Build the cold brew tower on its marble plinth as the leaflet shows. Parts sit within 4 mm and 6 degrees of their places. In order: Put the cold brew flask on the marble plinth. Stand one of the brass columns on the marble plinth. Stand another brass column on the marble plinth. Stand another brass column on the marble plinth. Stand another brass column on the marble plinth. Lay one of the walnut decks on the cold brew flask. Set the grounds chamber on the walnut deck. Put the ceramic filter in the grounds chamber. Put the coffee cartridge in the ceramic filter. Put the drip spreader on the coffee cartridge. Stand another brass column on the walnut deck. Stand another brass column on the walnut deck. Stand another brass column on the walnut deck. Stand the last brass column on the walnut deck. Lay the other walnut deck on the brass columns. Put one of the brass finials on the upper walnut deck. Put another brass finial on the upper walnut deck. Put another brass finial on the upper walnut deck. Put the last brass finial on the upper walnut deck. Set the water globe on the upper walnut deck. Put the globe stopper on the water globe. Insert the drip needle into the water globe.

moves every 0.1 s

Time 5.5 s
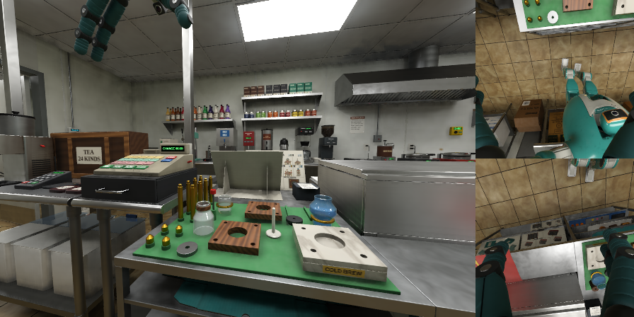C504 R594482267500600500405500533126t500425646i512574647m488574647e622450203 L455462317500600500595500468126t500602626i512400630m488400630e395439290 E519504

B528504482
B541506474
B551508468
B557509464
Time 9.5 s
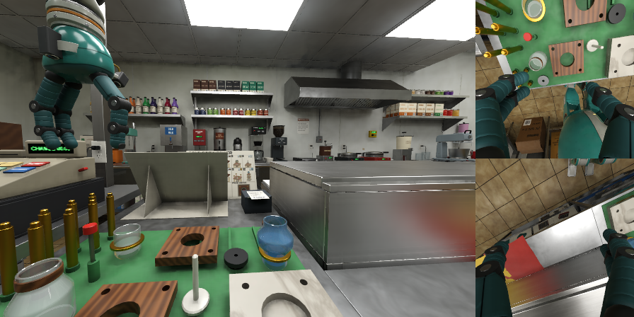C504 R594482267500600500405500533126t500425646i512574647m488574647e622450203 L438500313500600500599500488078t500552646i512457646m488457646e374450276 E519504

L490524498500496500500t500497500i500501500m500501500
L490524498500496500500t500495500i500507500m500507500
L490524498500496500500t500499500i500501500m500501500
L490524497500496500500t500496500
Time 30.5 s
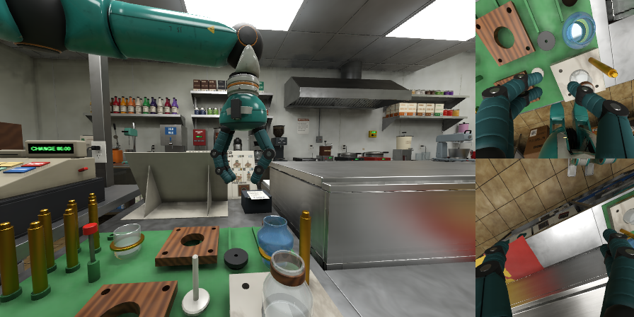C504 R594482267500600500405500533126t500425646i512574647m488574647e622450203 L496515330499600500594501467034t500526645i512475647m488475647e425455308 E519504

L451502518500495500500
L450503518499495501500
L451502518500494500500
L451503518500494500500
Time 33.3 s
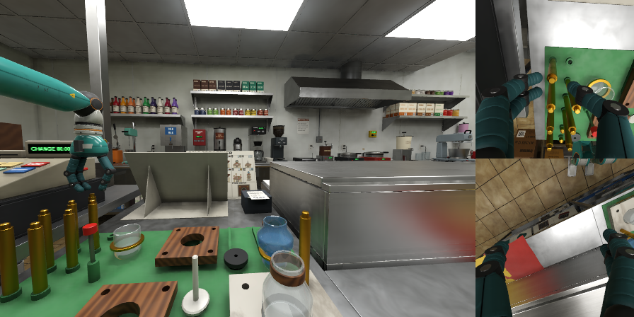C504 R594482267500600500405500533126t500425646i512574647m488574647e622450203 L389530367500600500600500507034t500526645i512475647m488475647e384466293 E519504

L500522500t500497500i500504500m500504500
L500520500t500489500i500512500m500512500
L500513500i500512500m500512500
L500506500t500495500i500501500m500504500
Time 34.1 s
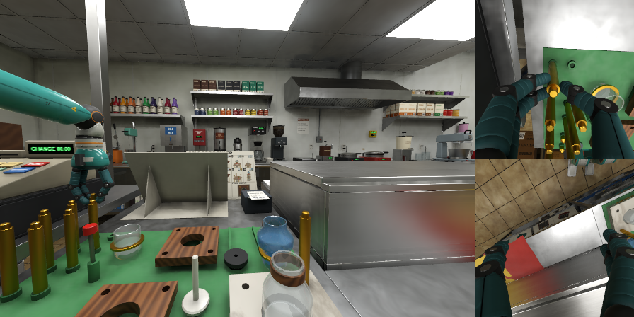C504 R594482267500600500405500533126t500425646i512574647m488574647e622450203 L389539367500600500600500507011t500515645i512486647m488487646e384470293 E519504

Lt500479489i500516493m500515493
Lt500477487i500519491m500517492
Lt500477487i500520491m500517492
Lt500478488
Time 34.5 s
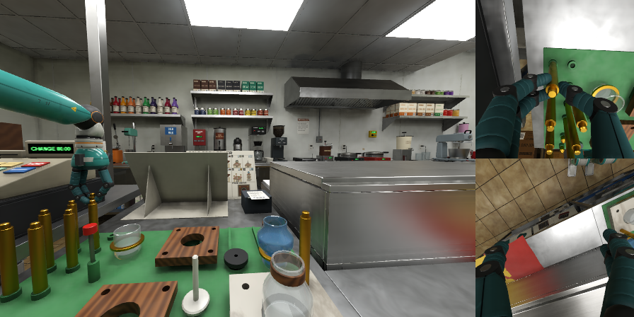C504 R594482267500600500405500533126t500425646i512574647m488574647e622450203 L389539367500600500600500507006t500512643i512488646m488490645e384470293 E519504

hold
hold
L501493501
L501485501
L506477501
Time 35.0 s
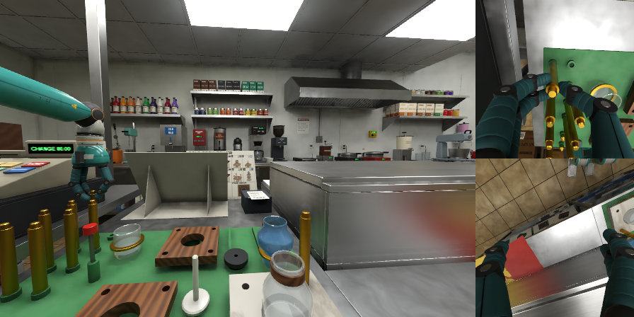C504 R594482267500600500405500533126t500425646i512574647m488574647e622450202 L389536367500600500600500507006t500512643i512488646m488490645e385468293 E519504

L513473501
L528473500500499500500
L541476499499498500500
L549480496499498500500
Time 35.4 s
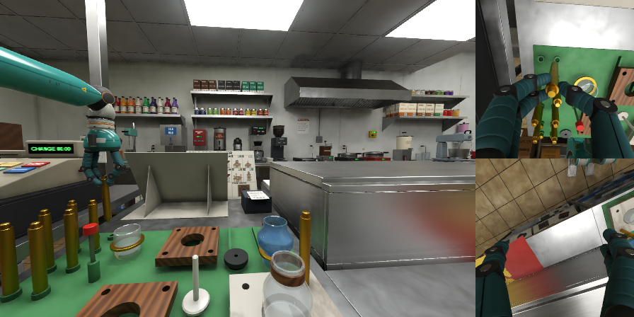C504 R594482267500600500405500533126t500425646i512574647m488574647e622450203 L401525368500600500600500509006t500512643i512488646m488490645e387464294 E519504

L551483493500498500500e510488505
L550484490500498500500
L550484488500497500500
L550486487499497500500
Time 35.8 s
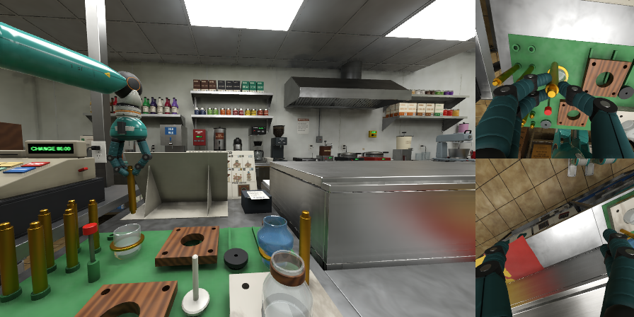C504 R594482267500600500405500533126t500425646i512574647m488574647e622450203 L423517364500600500599500513005t500512643i512488646m488490645e391459296 E519504

L551487485499498500500
L550488483499498500500
L549488482500498500500
L548489480500497500500e517491506
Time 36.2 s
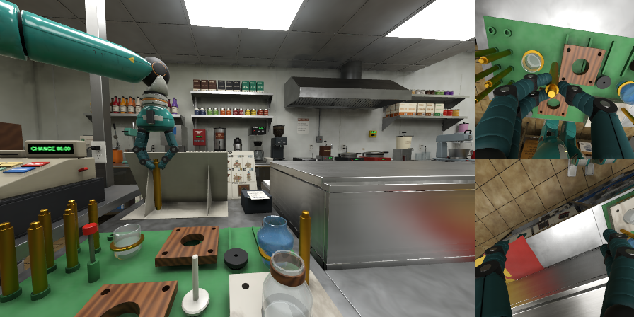C504 R594482267500600500405500533126t500425646i512574647m488574647e622450203 L445512357499600500599501516005t500512643i512488646m488490645e398457300 E519504

L548489479e519490506
L548490478499498500500e522491507
L547491476499497500500
L547492475500497500500
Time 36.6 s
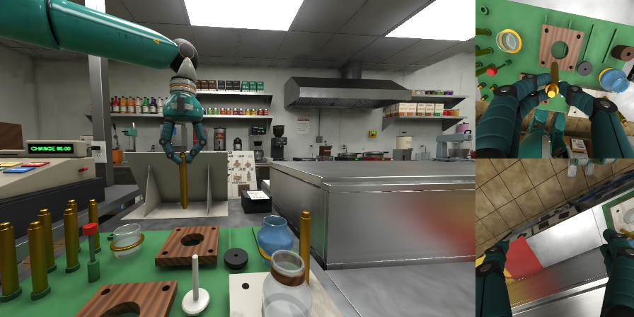C504 R594482267500600500405500533126t500425646i512574647m488574647e622450203 L466508347499600499598501520005t500512643i512488646m488490645e407453303 E519504

L546492474500498499500
L546493472500498499500
L545494471499497500500
L544495470499497500500
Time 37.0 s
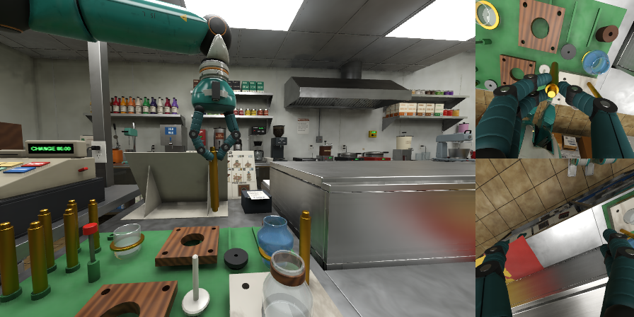C504 R594482267500600500405500533126t500425646i512574647m488574647e622450203 L486505335499600499597501524005t500512643i512488646m488490645e419450305 E519504

L543496469500498500500i500520490m500516493e531491502
L542497467500498500500e531491500
L541499466500497500500e533493500
L540501465e533495499
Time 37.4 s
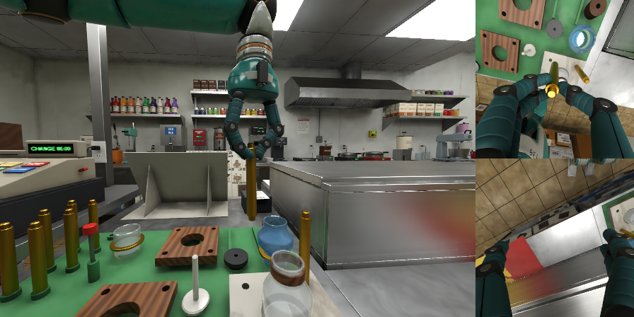C504 R594481267500600500405500533126t500425646i512574647m488574647e622450203 L505503321499600500596501528005t500512643i512488646m488490645e433447306 E519504

L539504463499498500500e533497498
L537504462500497499500
L534509461500497500500
L529513463500498500500
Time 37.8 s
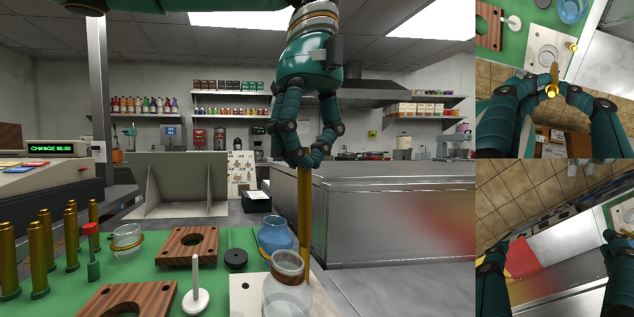C504 R594481267500600500405500533126t500425646i512574647m488574647e622450203 L522506304499600499595501531005t500512643i512488646m488490645e448446304 E519504

L523516466
L514519478499499499500
L506522489
L501529497
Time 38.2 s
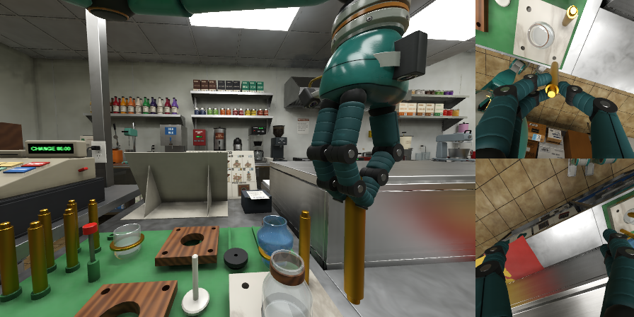C504 R594482267500600500405500533126t500425646i512574647m488574647e622450203 L529514294499600499594501533005t500512643i512488646m488490645e455448304 E519504

L500534500500500500500
L500529500
L500519500
L500509500
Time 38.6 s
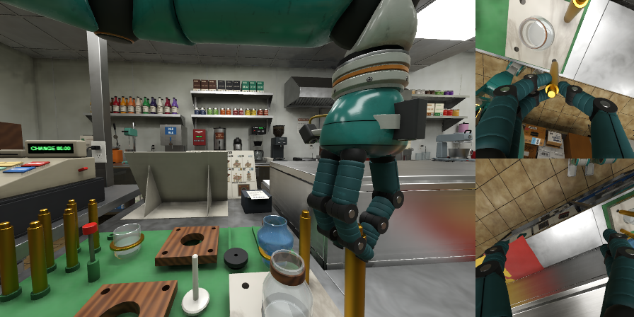C504 R594481267500600500405500533126t500425646i512574647m488574647e622450203 L529526293499600499594501533005t500512643i512488646m488490645e457455305 E519504

hold
hold
L500500500
L499502501
L498504501
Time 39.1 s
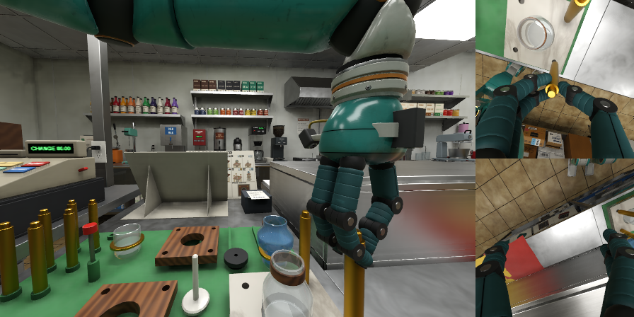C504 R594481267500600500405500533126t500425646i512574647m488574647e622450203 L528527294499600499594501533005t500512643i512488646m488490645e456455306 E519504

L498505501
L499505500
L499505500
L500505500
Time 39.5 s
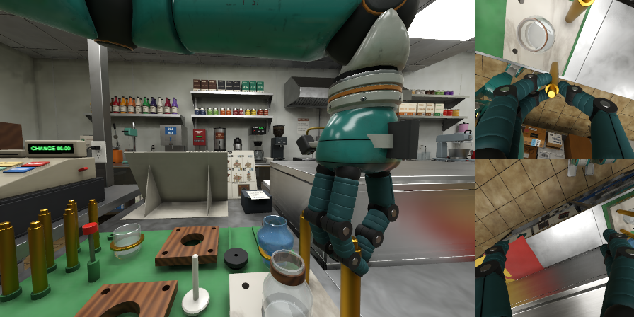C504 R594481267500600500405500533126t500425646i512574647m488574647e622450203 L528530294499600499594501533005t500512643i512488646m488490645e456456306 E519504

L500505500
L500505500
L500506500
L500505500
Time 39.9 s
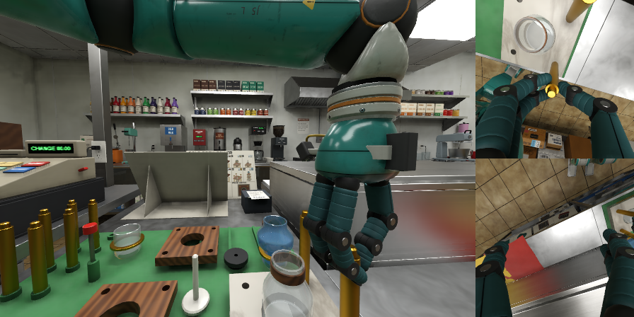C504 R594481267500600500405500533126t500425646i512574647m488574647e622450203 L528532294499600499595501533005t500512643i512488646m488490645e456458306 E519504

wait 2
Lt500487494i500513494m500510496
Lt500498499i500502499m500502499
Lt500501500i500499500m500499500
Lt500502500i500498500m500497500
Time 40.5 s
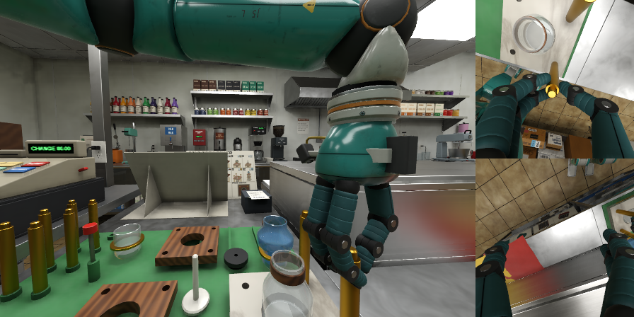C504 R594482267500600500405500533126t500425646i512574647m488574647e622450203 L528533294499600499594501533009t500514644i512486646m488489645e456458306 E519504

Lt500503500i500497500m500496500
Lt500506500i500494500m500492500
Lt500510501i500491500m500489501
Lt500507501i500493500m500492501
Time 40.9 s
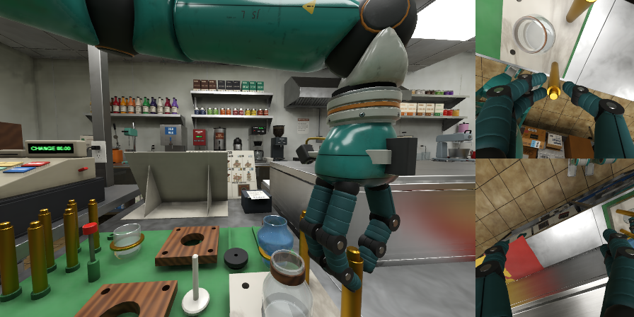C504 R594481267500600500405500533126t500425646i512574647m488574647e622450203 L528533294499600499594501533025t500521644i512479646m488480646e456458306 E519504

Lt500504501
Li500499501
L500498500
L500494500
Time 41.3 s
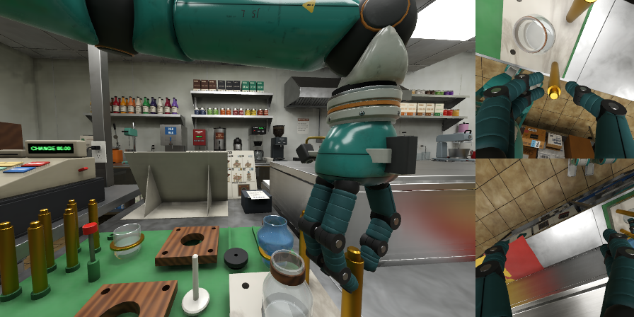C504 R594481267500600500405500533126t500425646i512574647m488574647e622450203 L528532294499600499594501533029t500524645i512477647m488478646e456458306 E519504

L500487500
L500479499e499486496
L500476499t500503501i500498500m500497501
L500481500
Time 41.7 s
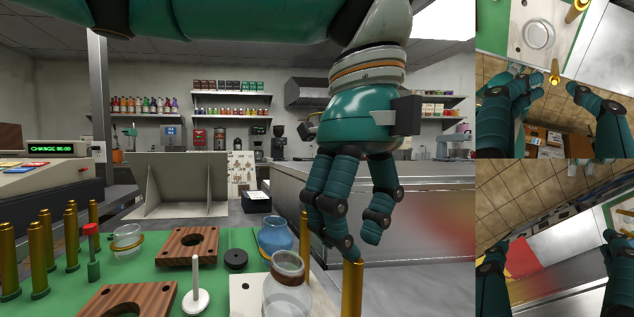C504 R594482267500600500405500533126t500425646i512574647m488574647e622450203 L528524294499600499594501533031t500525646i512476647m488477647e456453305 E519504

L500489501t500502500
Lm500499500
hold
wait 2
L499500500
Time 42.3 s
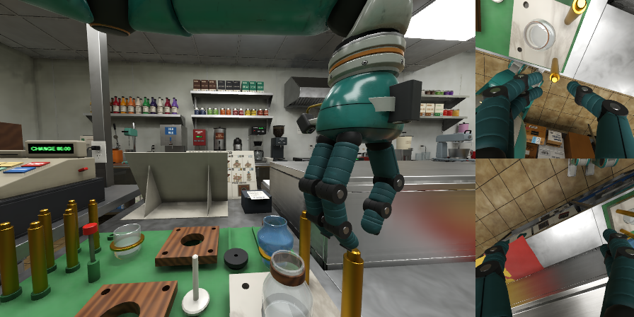C504 R594482267500600500405500533126t500425646i512574647m488574647e622450203 L528522294499600499594501533034t500526645i512475647m488475647e455452305 E519504

L497500500 B501498500
L496500500 B502496500
L495500499 B502494500
L494500499 B503493501
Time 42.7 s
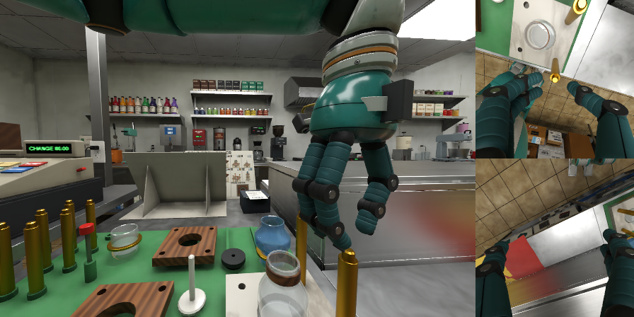C504 R594482267500600500405500533126t500425646i512574647m488574647e621450202 L526522294499600499594501533034t500526645i512475647m488475647e453452305 E519504

L491500499 B503491501
L489500500 B504490501
L489500499 B505489501
L488500499 B505488501
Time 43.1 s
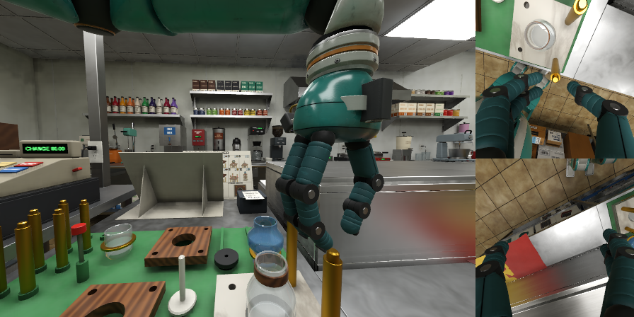C504 R594482267500600500405500533126t500425646i512574647m488574647e621450202 L521522293500600499594501533034t500526645i512475647m488475647e449451306 E519504

L486501500 B505487500
L485500499 B505486500
L485500498 B506485501
L485500499 B506485501
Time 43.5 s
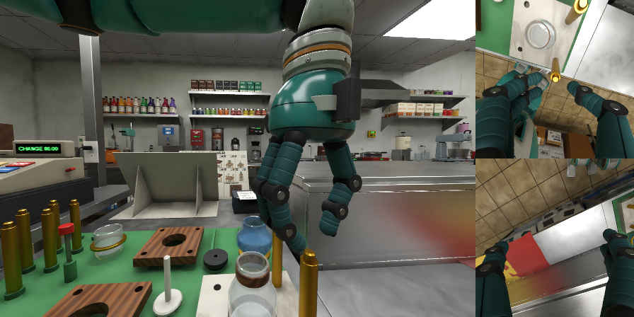C504 R594482267500600500405500533126t500425646i512574647m488574647e621450203 L514522293500600499594501533034t500526645i512475647m488475647e442451307 E519504

L485500500500501501500 B506485501
L485500499 B506485501
L485500499 B506486501
L486500499 B506486501
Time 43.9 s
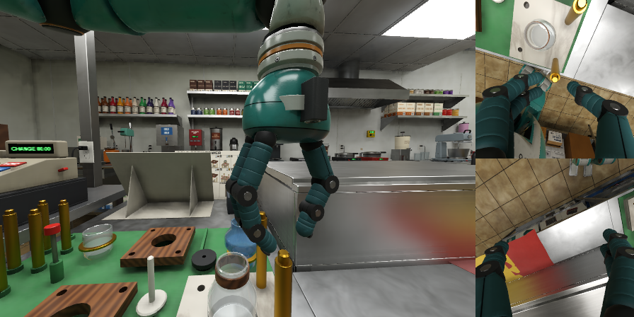C504 R594482267500600500405500533126t500425646i512574647m488574647e621450203 L508522293499600499595501532034t500526645i512475647m488475647e436450307 E519504

L486500500 B505487501
L488500499 B505488501
L489500499 B505489501
L489500500 B504490501
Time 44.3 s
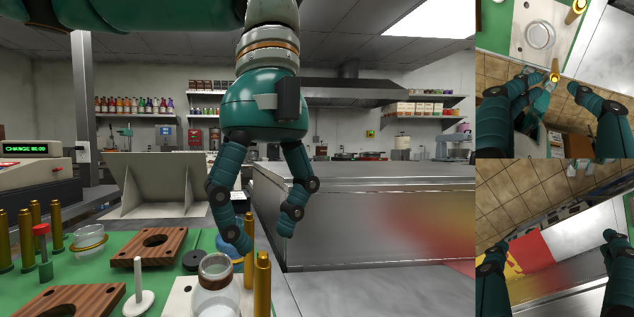C504 R594482267500600500405500533126t500425646i512574647m488574647e621450203 L502522292499600499595501532034t500526645i512475647m488475647e431450307 E519504

L491500500 B503491500
L493500499 B503493500
L494500499 B502495500
L495500500 B501496501
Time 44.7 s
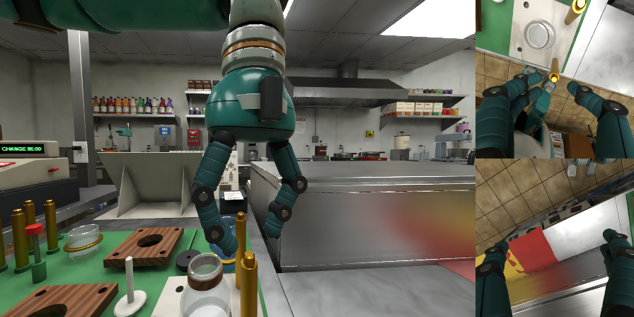C504 R594482267500600500405500533126t500425646i512574647m488574647e621450203 L499522292499600499595502532034t500526645i512475647m488475647e428450306 E519504

hold
hold
hold
hold
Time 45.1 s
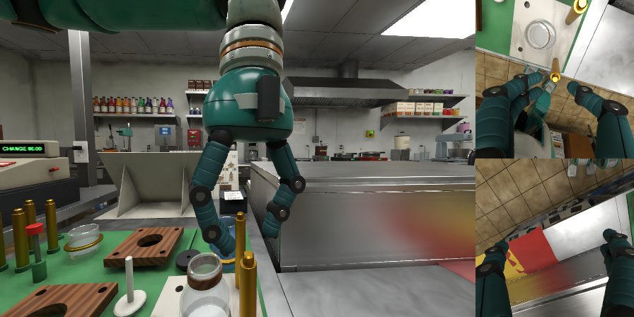C504 R594482267500600500405500533126t500425646i512574647m488574647e622450203 L499522292499600499595502532034t500526645i512475647m488475647e428450306 E519504

hold
hold
L495497503500502500500
L487495506500504500500
L473495513500508500500
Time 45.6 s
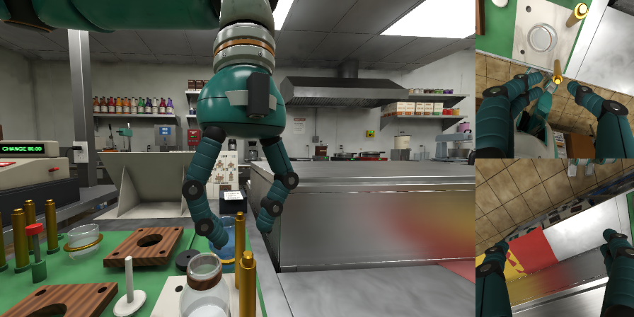C504 R594482267500600500405500533126t500425646i512574647m488574647e621450203 L497521293499600499596502529034t500526645i512475647m488475647e425450306 E519504

L461497519500511500500
L454499522500514500500
L451501523500515500500
L450502524500515500500e451504480
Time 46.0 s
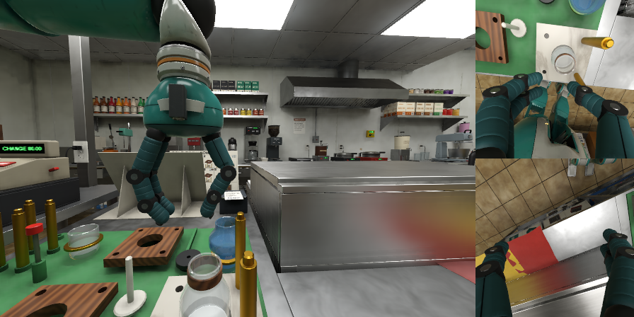C504 R594482267500600500405500533126t500425646i512574647m488574647e622450203 L478520302499600499600501510034t500526645i512475647m488475647e404452301 E519504

L450502524500515500500e455503477
L450502524500516500500e459504475
L450502525500516500500
L450503525501515500500
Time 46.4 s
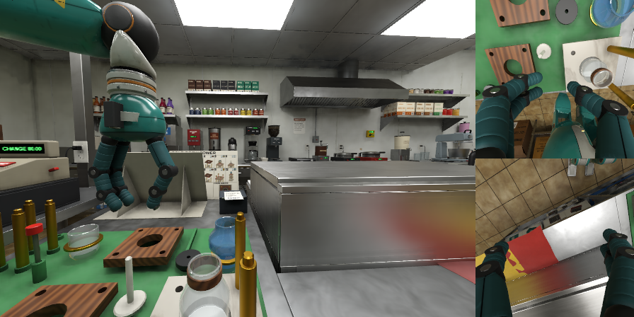C504 R594482267500600500405500533126t500425646i512574647m488574647e622450202 L455521313499600499599500486034t500526645i512475647m488475647e385454290 E519504

L451504524501515500500
L451502524500516500500
L451502524500516501500
L451503524501515501500
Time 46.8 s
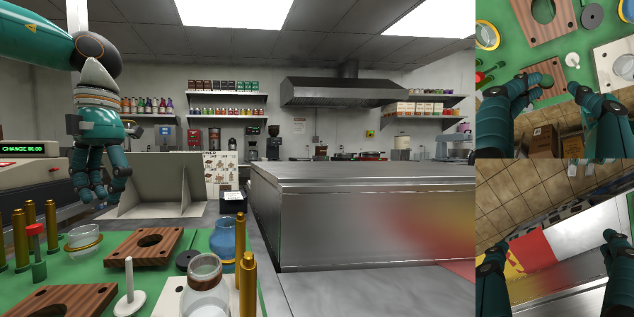C504 R594482267500600500405500533126t500425646i512574647m488574647e622450203 L433522324499600500593500464034t500526645i512475647m488475647e374456280 E519504

L450503525501515500500
L450503525500516500500
L451504524500516500500
L451504524501515500500
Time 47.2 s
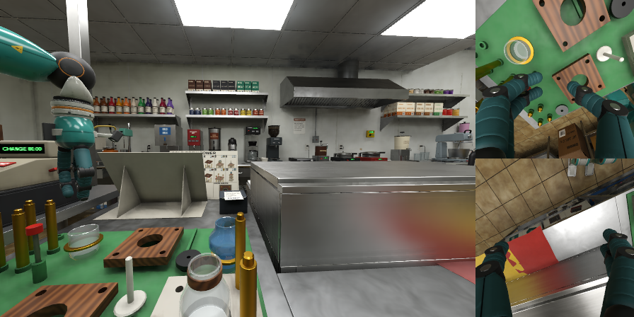C504 R594482267500600500405500533126t500425646i512574647m488574647e622450203 L411524334500600500583500444034t500526645i512475647m488475647e369457274 E519504

L450504525501515500500
L450504525501516501500
L451504524501516501500e502502505
L454505523500515500500e504502508
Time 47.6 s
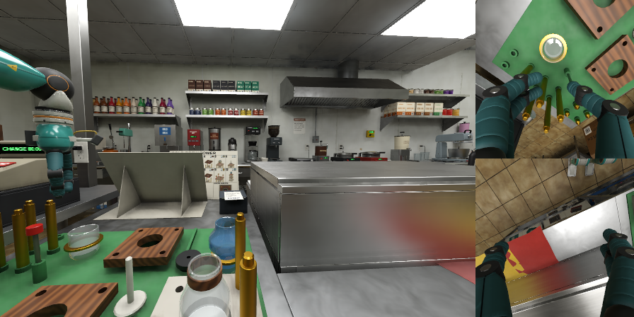C504 R594482267500600500405500533126t500425646i512574647m488574647e621451202 L389526345500600500567500426034t500526645i512475647m488475647e369459274 E519504

L459505521501513500500e506504511
L469507515500510501500
L481503510501506501500
L492502504
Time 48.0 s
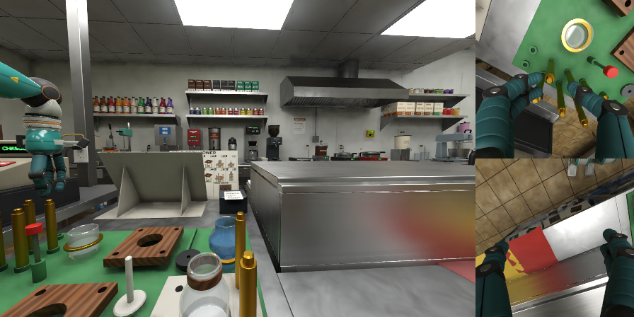C504 R594481267500600500405500533126t500425646i512574647m488574647e622450202 L375528352500600500556500417034t500526645i512475647m488475647e371460278 E519504

L498501501
hold
hold
L500505500
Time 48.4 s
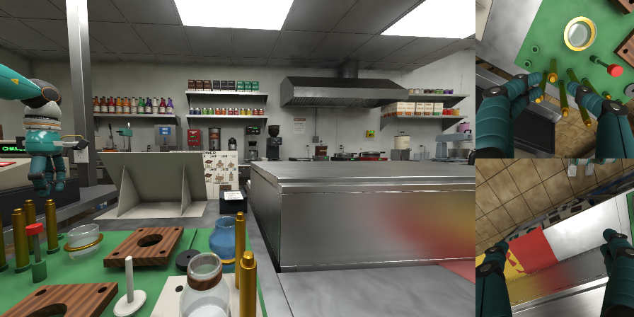C504 R594482267500600500405500533126t500425646i512574647m488574647e622450203 L375528352500600500555500417034t500526645i512475647m488475647e371460278 E519504

L500511499
L500518499
L500522500t500496500i500505500m500505500
L500520500t500488500i500513500m500512500
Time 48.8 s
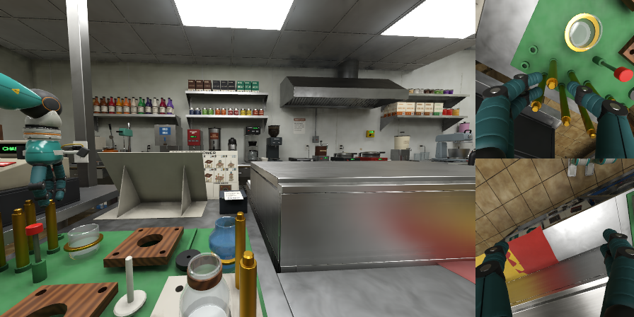C504 R594482267500600500405500533126t500425646i512574647m488574647e622450203 L375535352499600500555500417032t500525645i512476647m488476647e371462279 E519504

L500513500m500512500
L500506500t500497499i500503499m500503499
Lt500489495i500510496m500510496
Lt500498499i500503499m500503499
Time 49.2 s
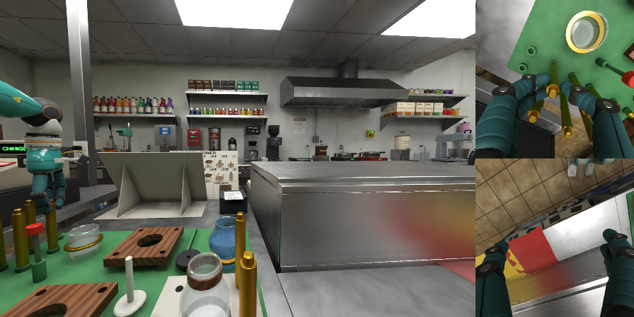C504 R594482267500600500405500533126t500425646i512574647m488574647e622450203 L375539352500600500555500417012t500515644i512486646m488486646e371463279 E519504

L500500500t500492498i500508498m500507498
Lt500484494i500513495m500512496
Lt500475487i500520491m500519491
hold
